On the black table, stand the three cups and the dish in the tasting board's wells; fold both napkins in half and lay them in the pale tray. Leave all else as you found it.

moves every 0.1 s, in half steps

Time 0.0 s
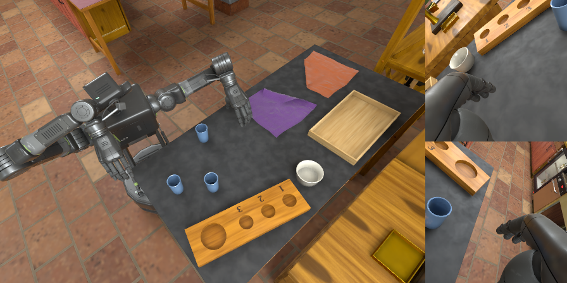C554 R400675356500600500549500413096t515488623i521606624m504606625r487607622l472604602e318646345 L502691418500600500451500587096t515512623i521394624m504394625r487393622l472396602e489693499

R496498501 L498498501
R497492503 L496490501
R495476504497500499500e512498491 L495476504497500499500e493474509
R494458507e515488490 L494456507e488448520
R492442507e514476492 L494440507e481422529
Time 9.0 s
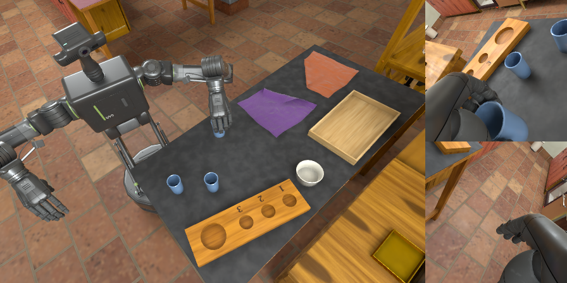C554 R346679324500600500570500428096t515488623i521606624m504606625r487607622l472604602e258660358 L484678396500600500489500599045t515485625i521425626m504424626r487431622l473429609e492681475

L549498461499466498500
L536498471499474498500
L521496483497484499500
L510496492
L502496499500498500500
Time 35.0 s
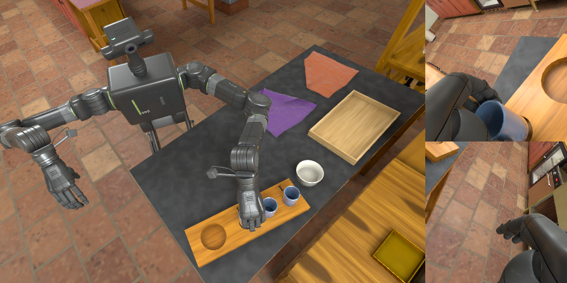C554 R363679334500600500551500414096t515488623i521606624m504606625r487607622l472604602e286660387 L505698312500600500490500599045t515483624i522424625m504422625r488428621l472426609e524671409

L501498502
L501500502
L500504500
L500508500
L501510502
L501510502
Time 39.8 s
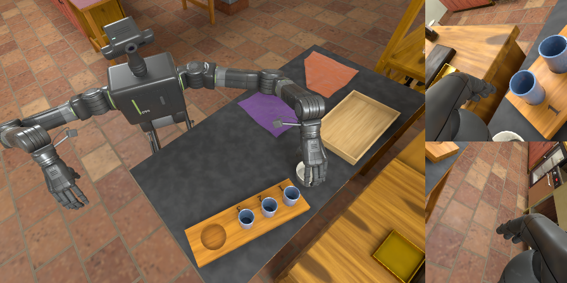C554 R364679334500600500551500414096t515488623i521606624m504606625r487607622l472604602e286660387 L558688348500600500488500599096t515512623i521396625m504393626r487393621l472396602e541670442

L580534557500498500500e510504548
L560556543
L533562524
L513546510
L501526502
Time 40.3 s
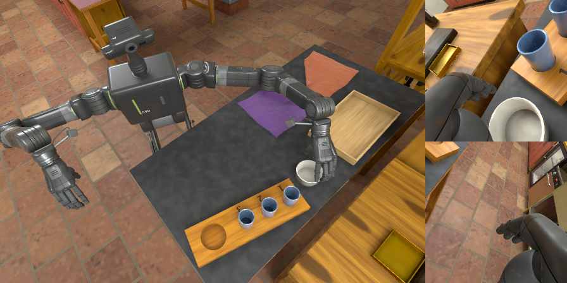C554 R364679334500600500551500414096t515488623i521606624m504606625r487607622l472604602e286660387 L571700357499600500487500599096t515512623i521396625m504393626r487393622l472396602e543672451

hold
hold
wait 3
L496496501
hold
hold
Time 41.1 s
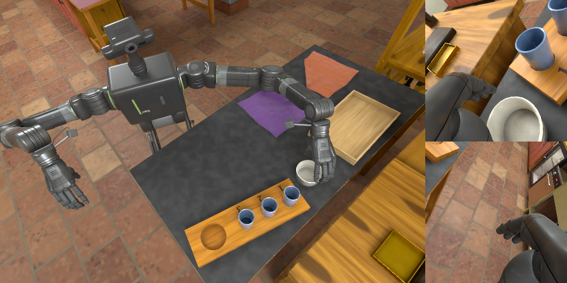C554 R364679334500600500551500414096t515488623i521606624m504606625r487607622l472604602e286660387 L570701357500600500487500599096t515512623i521396625m504393626r487393622l472396602e543672451

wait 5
Lt500502499i500495498m500499499
Lt500509496i500488494m500494496r500496498l500499499
Lt499517491i500480488m500487492r500489494l499493495
Lt501521486i500479486m500480486r500485490l499489492
Lt498515488i500488489m500486489r500484489l497481484
Li500491491m500491492r500490492l498486487
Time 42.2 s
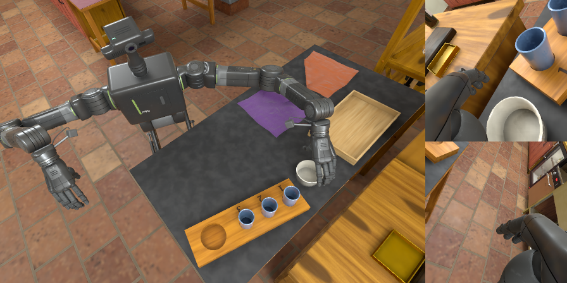C554 R364679334500600500551500414096t515488623i521606624m504606625r487607622l472604602e286660387 L570701357500600500487500599096t516533610i521375612m504375613r487379612l471385595e543672451

Lt500503496m500494495r500492494
Lm500496497r500494495l500496495
Lt501498502i500502502m500501502r500502502l501502502
L498508501t500491507i500508507m500508507r500510508l501505505
L498522501t500488510i500512510m500512510r500513510
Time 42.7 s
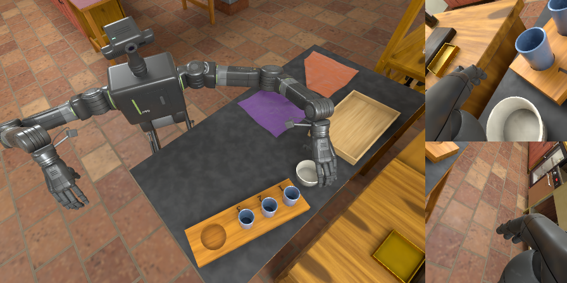C554 R364679334500600500551500414096t515488623i521606624m504606625r487607622l472604602e286660387 L570701357500600500487500599096t515533609i521373610m504373612r487375610l471382591e543672451

L499542503t500488508i500513509m500512509r500506504l500505505
L499554503t500492505i500506504m500506504r500507504l500505504
L499552503i500508505m500508505r500510506l500509507
L498542501t500497502i500510507m500511506r500512507l500510507
L498522501t500496502i500511506m500512505r500512504l501509506
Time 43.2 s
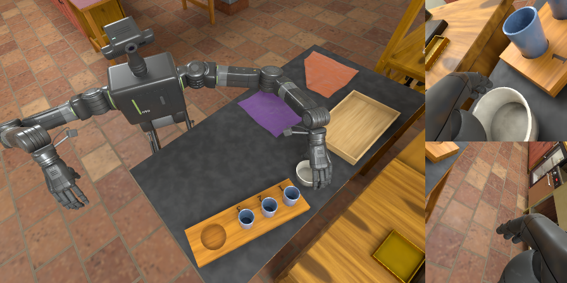C554 R364679334500600500551500414096t515488623i521606624m504606625r487607622l472604602e286660387 L570712357500600500487500599096t515521618i521386619m504386621r487388619l472392600e543676453

Lt500493504i500512505m500513503r500512501l501510505
Lt500492504i500504501m500511501r500512500l501508504
Lt500491504i500497499m500505500r500505500l500502501
Lt500501499m500505500r500504500l500501501
Lt500495501i500508502m500501500l500502501
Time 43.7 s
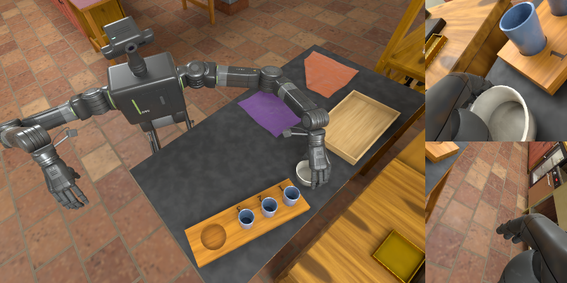C554 R364678334500600500551500414096t515488623i521606624m504606625r487607622l472604602e286660387 L570714357500600500487500599096t515515622i521392623m504401625r488404621l472402606e543676453

Lt500482504i500518504m500505500
L498494501t500470506i500519504m500507500
L498476501i499514503m500508500
L500450500t500472505i499514503m500509500r500505501
L500414500t501474504i499516503m501510500r500506501
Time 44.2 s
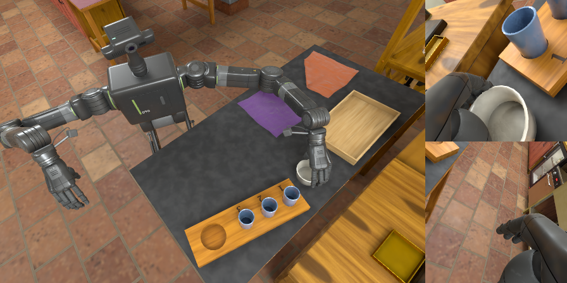C554 R364679334500600500551500414096t515488623i521606624m504606625r487607622l472604602e286660387 L570710357500600500487500599096t515510623i521397624m504402625r487405621l473405607e543675452

L496390501t501474503i499518503m501511500
L488376498t501473503e497462471
L471386488t500471503i499518503e495462465
L438420468e494470462
L410456452t500469503i499518503m500511500
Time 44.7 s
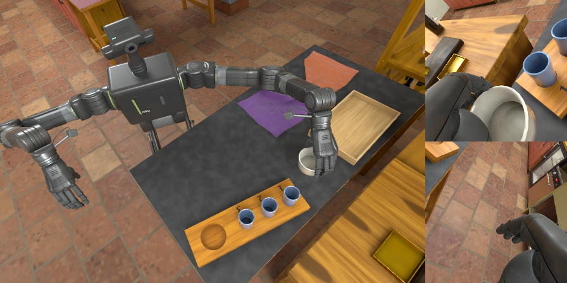C554 R364678334500600500551500414096t515488623i521606624m504606625r487607622l472604602e286660387 L567687355500600499487501599094t515510623i521399625m504402626r487407622l473405607e542668446

L392482439
L390492438
L388496439
L390496440
L390496440
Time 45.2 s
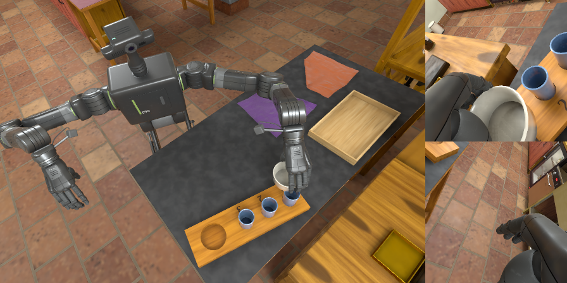C554 R364679334500600500551500414096t515488623i521606624m504606625r487607622l472604602e286660387 L540684339500600500487500599094t515509623i521399625m504403626r487407622l473405607e539668434

L390496438e471492436
L388496439t499469503m501512500r501505500
L390496440
L390498440
L390498440
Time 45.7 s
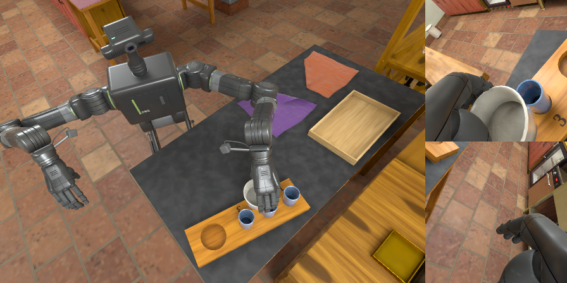C554 R363679334500600500551500414096t515488623i521606624m504606625r487607622l472604602e286660388 L514684323500600500487500599094t515509623i521399625m504403626r487407622l473405607e530666417

L390496438e444484428
L390496440
L392494439
L396498442
L403510446
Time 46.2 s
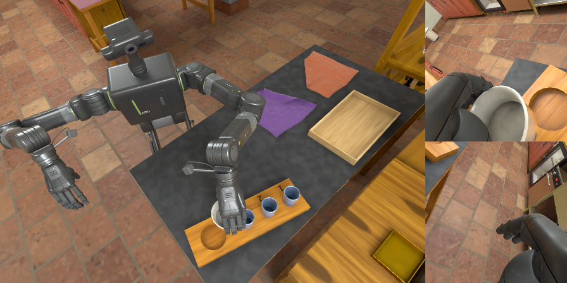C554 R363679334500600500551500414096t515488623i521606624m504606625r487607622l472604602e286660387 L488684308500600500487500599094t515509623i521399625m504403626r487407622l473405607e515663400

L420526456
L448544471
L473556487
L492564497
L499564503e506530504
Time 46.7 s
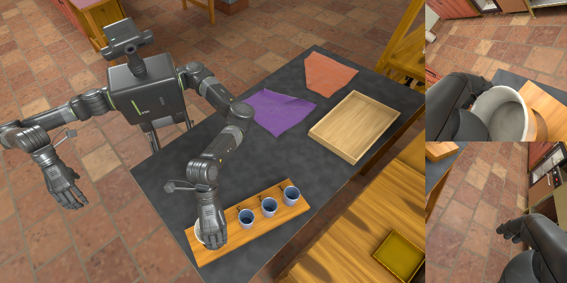C554 R363679334500600500551500414096t515488623i521606624m504606625r487607622l472604602e286660387 L476695300500600500487500599094t515509623i521399625m504403626r487407622l473405607e506668393

L501556502
L501538502
L501520502
hold
L501496504
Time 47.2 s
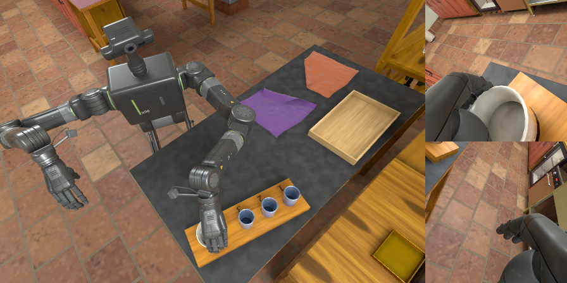C554 R363679334500600500551500414096t515488623i521606624m504606625r487607622l472604602e286660388 L475704300500600500487500599094t515509623i521399625m504403626r487407622l473405607e507672394

hold
hold
L503498503
L505502502
L505506502
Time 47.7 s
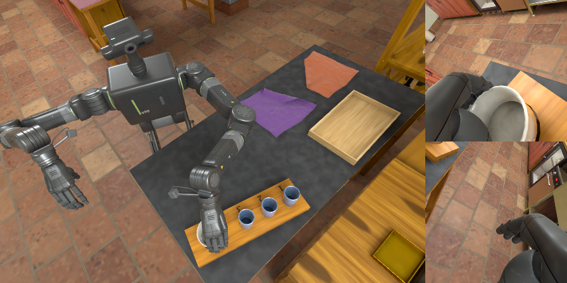C554 R363679334500600500551500414096t515488623i521606624m504606625r487607622l472604602e286660388 L476705300500600500487500599094t515509623i521399625m504403626r487407622l473405607e508672394

L503508501
L501508502t498470503i498517503r501504500
L501508502
L501510504
L501510504
